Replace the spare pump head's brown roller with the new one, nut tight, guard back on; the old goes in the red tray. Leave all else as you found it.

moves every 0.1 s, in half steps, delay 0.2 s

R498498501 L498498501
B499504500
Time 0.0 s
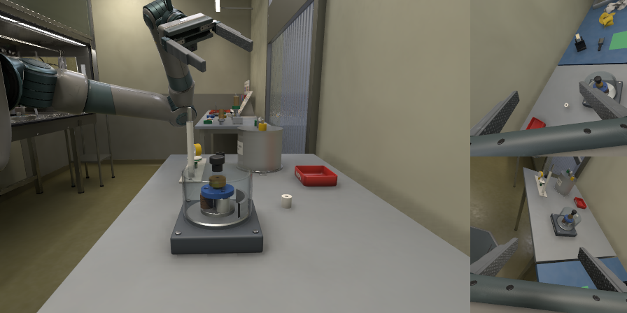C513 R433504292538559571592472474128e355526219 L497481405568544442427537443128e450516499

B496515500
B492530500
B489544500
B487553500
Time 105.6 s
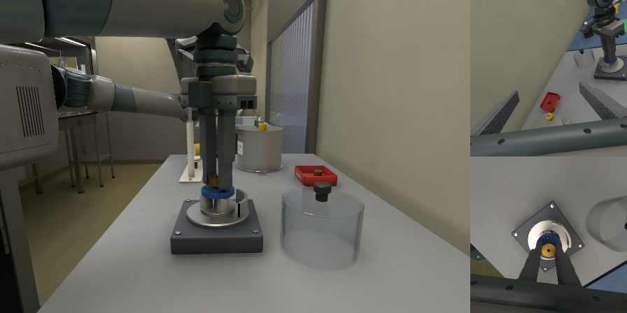C513 R492539358500600500566500425026e426481306 L497481447568544442427537442128e451516540

R499498498497634500500
R497498497497634500500
R497498497497634500500
R497498497497634500500
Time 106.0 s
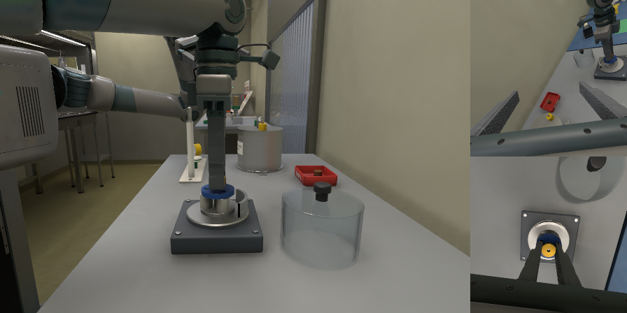C513 R492539358499600500489500401026e426479307 L497481447568544442427537442128e451516540

R497498497497634500500
R497498497497634500500
R497498497497634500500e502484509
R497498497498634501500
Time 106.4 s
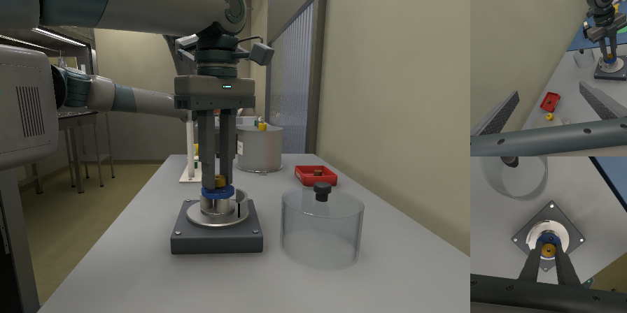C513 R492539358499600500419500441026e425477306 L497482447568544442427537442128e451516541

R497498497498634501500
R497498497498626501500
R497498497498588501500
hold
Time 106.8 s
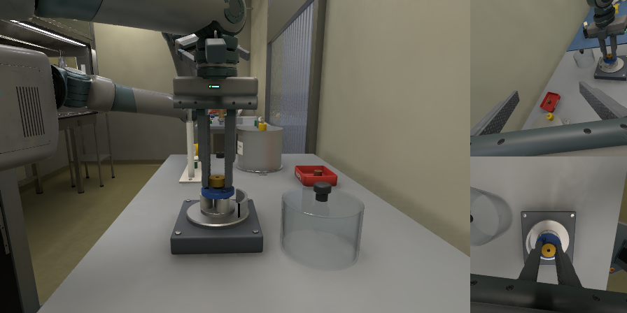C513 R492539358500600500402500520026e425475307 L497481447568544442427537442128e451516540

hold
hold
hold
R497498497500496500510
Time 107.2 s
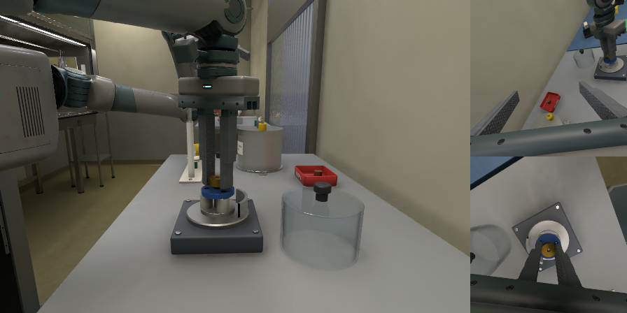C513 R492539358499600500417499556026e424473307 L498482447568544442427537442128e451516540

R497498497500486500500
R497498497500448500500
R497498500500408500500
R497498500500378500500
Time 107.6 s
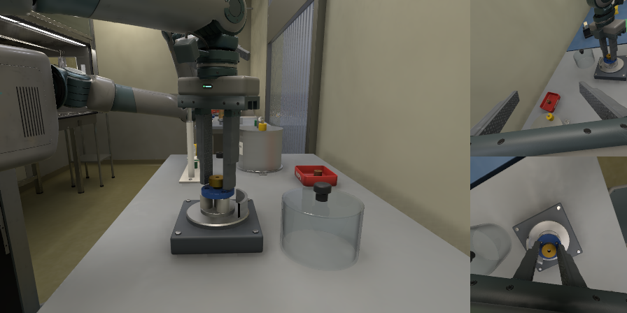C513 R493539358499600500414499552036e424473307 L498481447568544442427537442128e451516540

R497500500501368502500
R496500498498366501500
R497498500500368500500
R497498500500368500500
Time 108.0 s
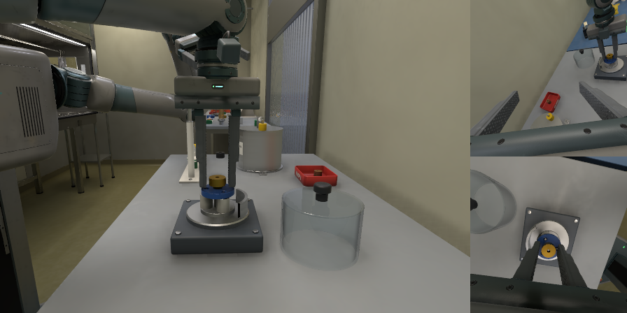C513 R492539358499600500402499481036e425476307 L497481447568544442427537442128e451516540

R499498498501368502500
R499500498500366500500e505510503
R497498500500366500500
R497498500502366499500
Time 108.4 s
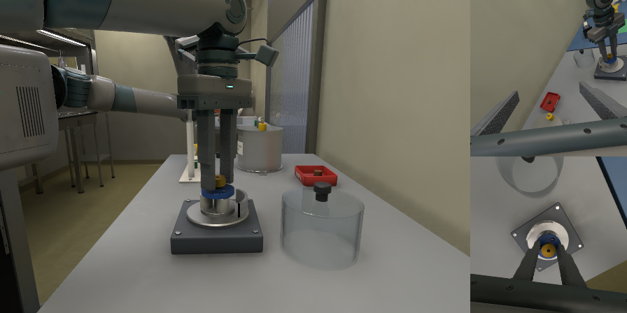C513 R493539358499600499447498415036e426478307 L497481447568544442427537442128e451516540

R496498498501368502500
R497498497501368502500
R499498498501368502500
R497498500500366500500
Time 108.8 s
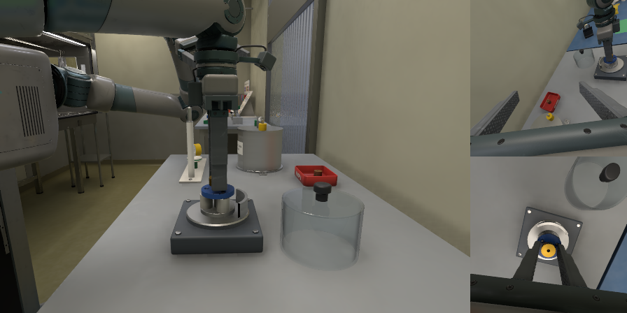C513 R493539358500600499526499404036e426480307 L497481447568544442427537442128e451516541

R497498500500366500500
R497498500500366500500
R499498498501368502500
R497498500501368502500
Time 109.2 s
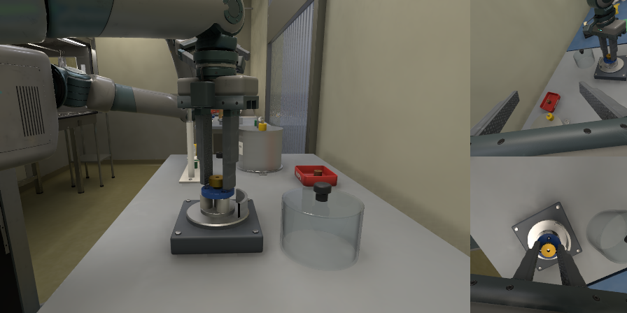C513 R493539358501600499589499454036e426481306 L497482447568544442427537442128e451516541

R496500498501368502500
R496500498501366502500
R497498500500366500500
R499498498502366499500
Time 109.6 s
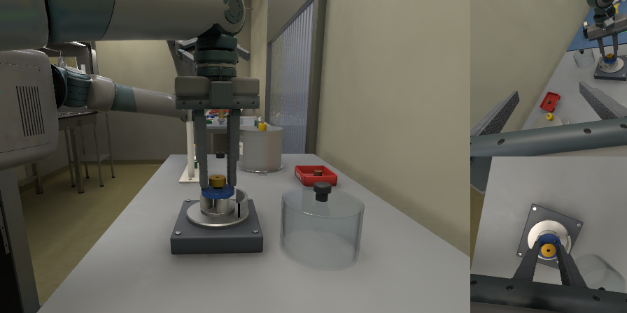C513 R493539358500600500594500534036e426483306 L498482447568544442427537442128e451516541

R497498500500366500500e500502503
R497498497501368502500
R497496500500368500500
R497496500501368502500
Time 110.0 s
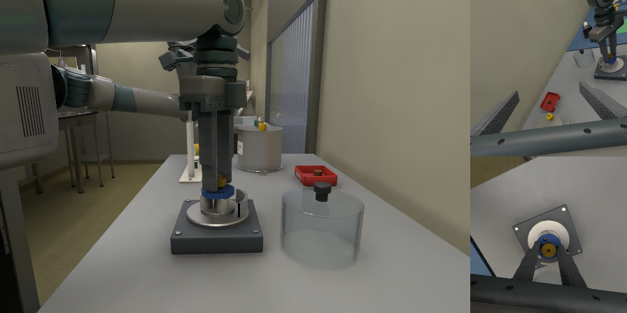C513 R492540358500600500538500592036e426485306 L497482447568544442427537442128e451516541

R496498498500374500500
R497500497500412500500
R499498498500456500500
hold
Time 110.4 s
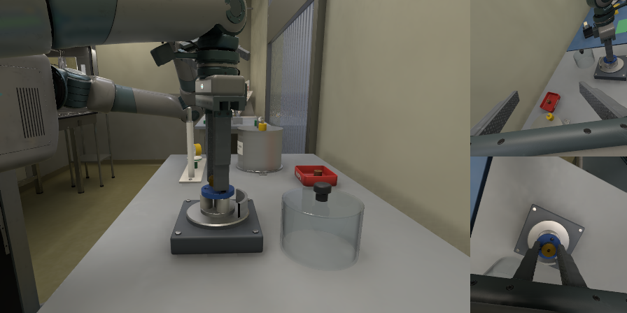C513 R492539358499600500461499592036e426485306 L497482447568544442427537442128e451516540

R497498500500498500463
hold
hold
hold
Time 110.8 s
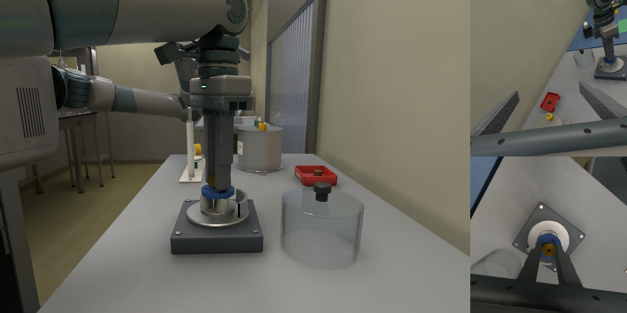C513 R493539358499600500451499587026e427485307 L498482447568544442427537442128e451516540

R497498497500508500500
R497498497500544500500
R497498497499584498500
R497498497499610498500
R499498498499620498500
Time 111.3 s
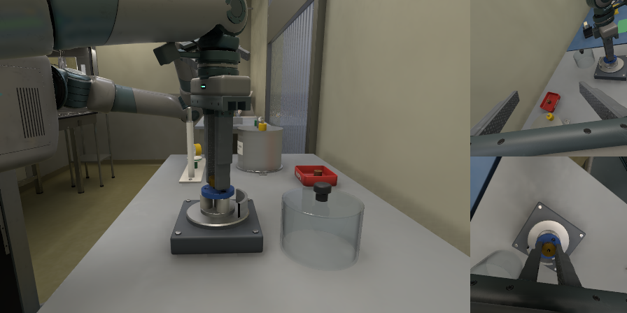C513 R493539358499600500458499591026e426485307 L497482447568544442427537442128e451516540

R499498498499622498500
R499498498499622498500
R499498498499622498500e503492503
R499498498499622498500
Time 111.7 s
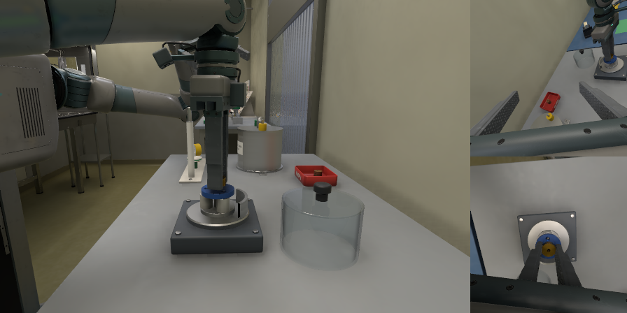C513 R493539358500600501527499596026e426485306 L497481447568544442427537442128e451516540

R499498498499622498500
R499498498499622498500
R499498498499622498500
R499498498499622498500e502492506
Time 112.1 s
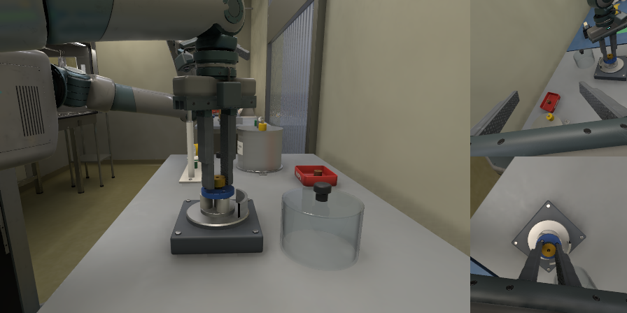C513 R493539358500600500586500551026e426484306 L497481447568544442427537442128e451516541

R499498498499622498500
R499498498499624498500
R499498498499624498500
R499498498499622498500
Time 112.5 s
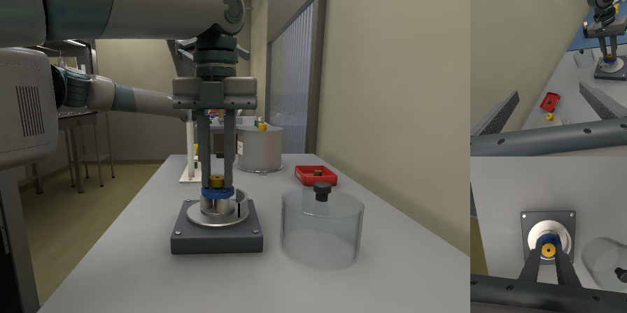C513 R492539358500600500598500478026e426482306 L497481447568544442427537442128e451516541

R499498498499622498500e504490507
R499498498499622498500
R499498498499622498500
R499498498497620500500
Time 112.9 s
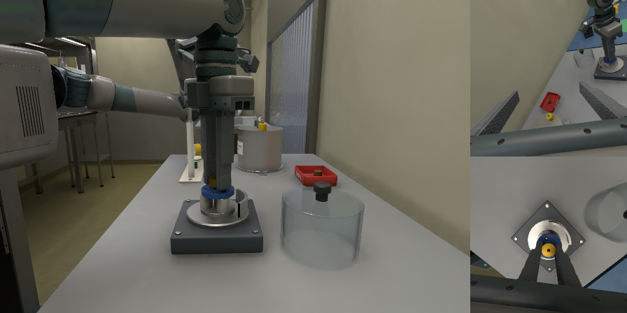C513 R492539358500600500556500417026e426481306 L497481447568544442427537442128e451516541

R499498498497602500500
R500498497497584500500
R500498497497570500500
R499498496497566500500
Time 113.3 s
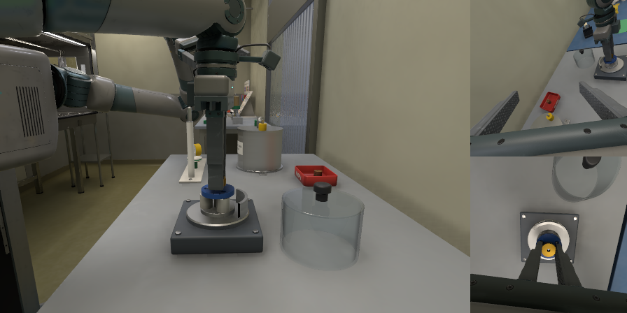C513 R492539358499600500486500401026e426480306 L497481447568544442427537442128e451516541

R499498496497566500500
R497498497497564500500
R497498497499546498500
hold
